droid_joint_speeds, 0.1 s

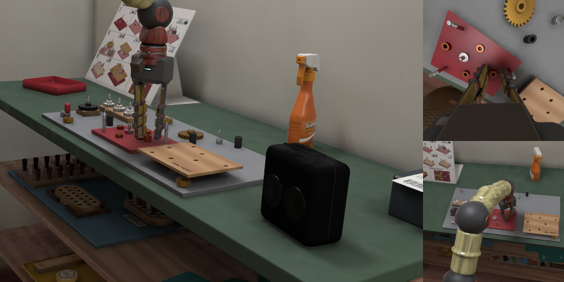R joints -1 15 27 89 0 49 -44, 611 15 53, -1 0 -100, 71 -70 0, 31. Torso joints 294. Base. Camera 68 -1362 435, 44 86 -26, 89 -44 7

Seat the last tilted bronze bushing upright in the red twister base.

[0.01, 0.00, 0.01, 0.00, 0.00, -0.01, -0.01, 0.94, 0.000, 0.000, 0.000, 0.00]
